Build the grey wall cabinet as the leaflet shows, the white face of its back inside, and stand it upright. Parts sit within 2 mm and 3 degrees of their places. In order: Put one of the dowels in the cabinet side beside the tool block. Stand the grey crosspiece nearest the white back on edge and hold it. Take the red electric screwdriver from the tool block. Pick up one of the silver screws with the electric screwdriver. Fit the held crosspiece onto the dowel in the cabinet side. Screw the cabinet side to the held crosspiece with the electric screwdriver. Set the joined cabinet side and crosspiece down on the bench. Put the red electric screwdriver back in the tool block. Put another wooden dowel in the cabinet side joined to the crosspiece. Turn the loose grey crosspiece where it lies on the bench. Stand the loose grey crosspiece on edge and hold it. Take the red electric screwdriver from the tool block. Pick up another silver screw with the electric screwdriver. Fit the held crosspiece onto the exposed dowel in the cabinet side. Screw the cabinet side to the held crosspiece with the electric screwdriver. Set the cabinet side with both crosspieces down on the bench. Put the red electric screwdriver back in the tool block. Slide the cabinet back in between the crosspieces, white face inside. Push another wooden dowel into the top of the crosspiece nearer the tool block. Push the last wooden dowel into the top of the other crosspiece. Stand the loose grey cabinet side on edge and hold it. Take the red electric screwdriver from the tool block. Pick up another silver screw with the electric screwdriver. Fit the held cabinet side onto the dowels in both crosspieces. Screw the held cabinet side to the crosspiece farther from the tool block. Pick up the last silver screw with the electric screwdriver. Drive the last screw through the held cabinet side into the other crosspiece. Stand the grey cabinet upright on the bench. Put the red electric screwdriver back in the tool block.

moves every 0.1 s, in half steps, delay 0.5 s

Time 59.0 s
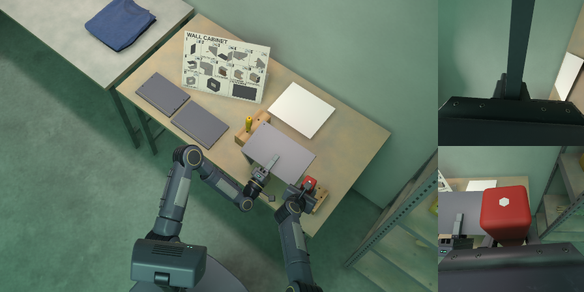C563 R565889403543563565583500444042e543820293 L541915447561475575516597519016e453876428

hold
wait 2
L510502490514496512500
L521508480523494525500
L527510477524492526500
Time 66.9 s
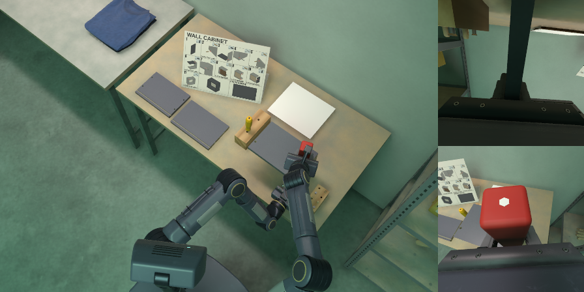C563 R563881434526563573594500467042e551830313 L567951435566499576424501566016e493883404

R504518498
R504520498
hold
hold
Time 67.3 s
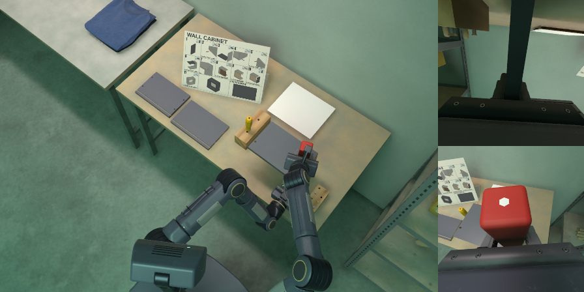C563 R563881434526563573594500467042e552831314 L567951435566499575425502566016e493883404

R504520498
hold
R504520498
hold
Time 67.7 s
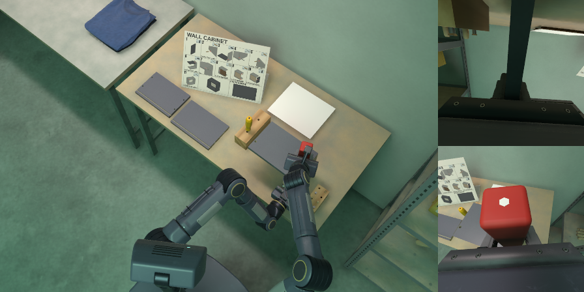C563 R563882434526563573595500467042e552831314 L567951435566499575425502566016e493883404

R504520498
hold
R504520498
hold
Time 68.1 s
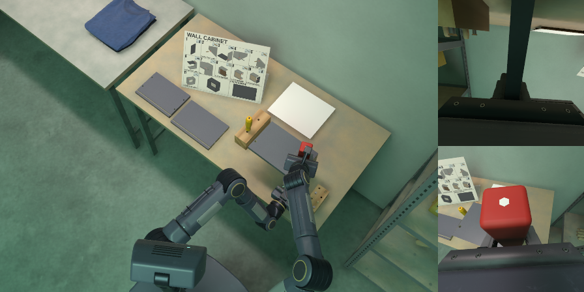C563 R563882434526563573595499468042e552831314 L567951435566499575425501566016e493883404

R504520498
R504520498
R505520499
R505520499
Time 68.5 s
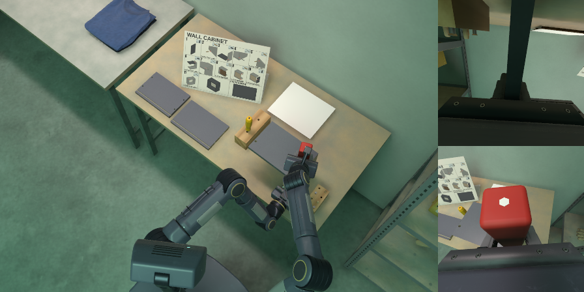C563 R563883434525563573595499468042e552831314 L567951435566499575425501566016e493883404

R504520498
R504520498
R504520498
R505522499
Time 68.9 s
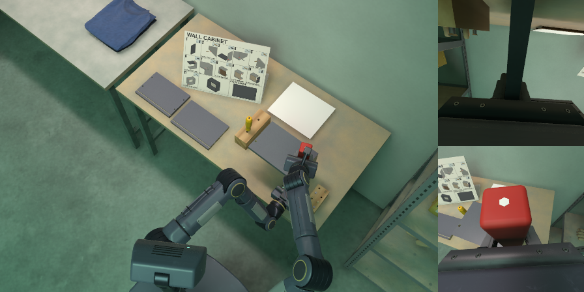C563 R563883434525563574595499468042e552831314 L567951435566499575425501566016e493883404

hold
R505522499
hold
R504522498
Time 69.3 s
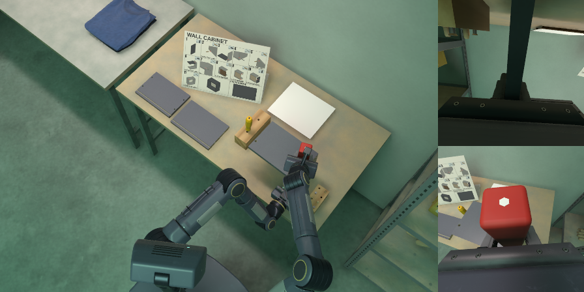C563 R563884434525563574595499468042e552831314 L567951435566499575425501566016e493883404

R504522498
R505522499
R505522499
R505522499
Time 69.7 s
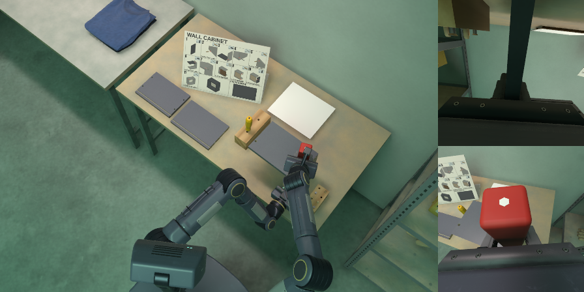C563 R563884434525563574595499469042e552831314 L567951435567499575425502567016e493883404

R505522499
R505522499
R505522499
R504522498
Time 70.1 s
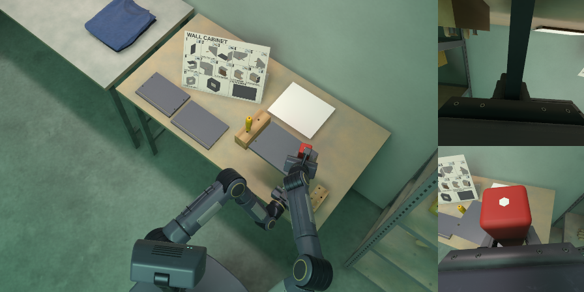C563 R563885434525563574595499469042e552831314 L567951435567499574426502567016e493883404

hold
hold
hold
hold
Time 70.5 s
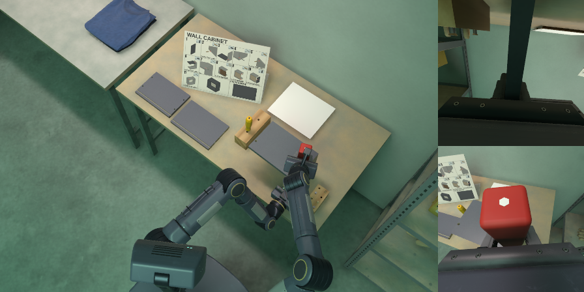C563 R563885434525563574595499469042e552831314 L567951435567498574426502567016e493883404

hold
hold
hold
hold
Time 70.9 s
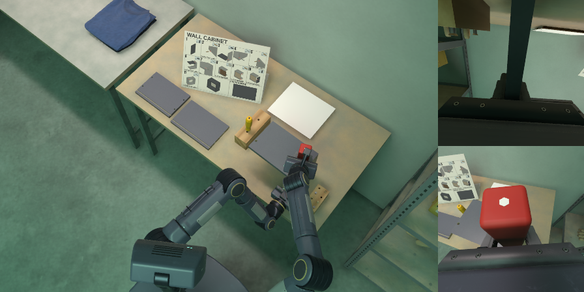C563 R563886434525563574595499469042e552831314 L567951435567498574426501567016e493883404

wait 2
R504510498499508502500
R502504497499506502500
R498494496500504500500
R496480495500502500500
R494464494
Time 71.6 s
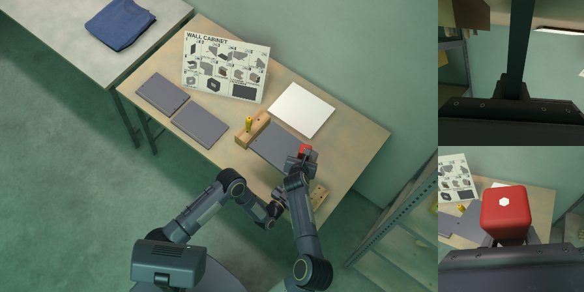C563 R563886434525563574595499469042e552831314 L567951435567498574426502567016e493883404

R496446495
R495418497501504503500
R493404496
R497412498
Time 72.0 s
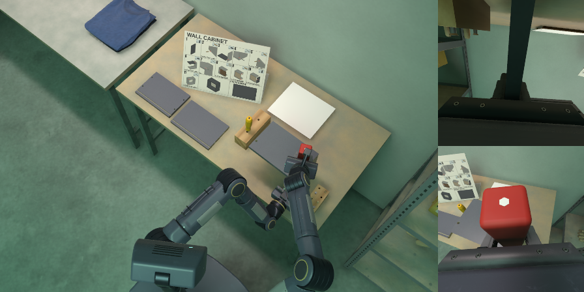C563 R563886434524563574595499470042e552831314 L567951435567499575425502567016e493883404

R498424499
R498454499 L498490499
R498482499 L498482499
L498468499503500499500
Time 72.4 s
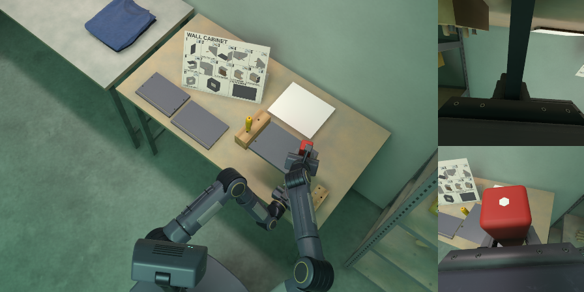C563 R562876434524563574595499469042e552830312 L567951435564500576424502564016e493882404

L497458498500498496500
L496454500494498490500
L495454501489500482500
L494458503485500478500
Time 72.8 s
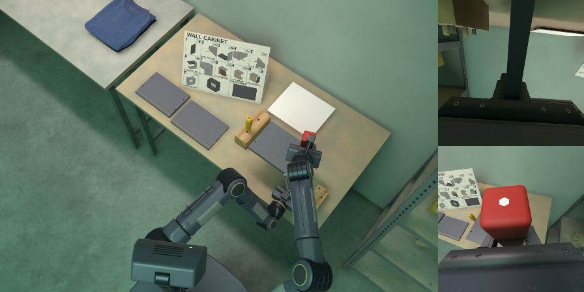C563 R562861433524563574595499469042e551830312 L567951435564501576424502564016e493882404

L493460505481500473500
L493460505481500473500
L489462507481500473500
L487462506483500474500
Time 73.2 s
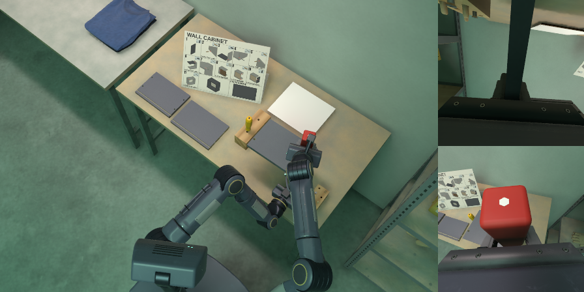C563 R562861434524563574595499469042e551830312 L567944435564501577423507564016e491876405

L486464508483500474500
L485464510483500474500
L484464512483500474500
L481466512483500474500
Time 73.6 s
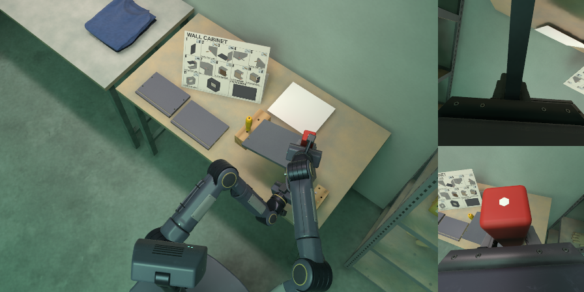C563 R562861434524563574595499469042e551830312 L565936436564502577427533560016e485872409

L479468516481500473500
L478472515483500474500
L477472516483500474500e462502522
L477476516483500474500
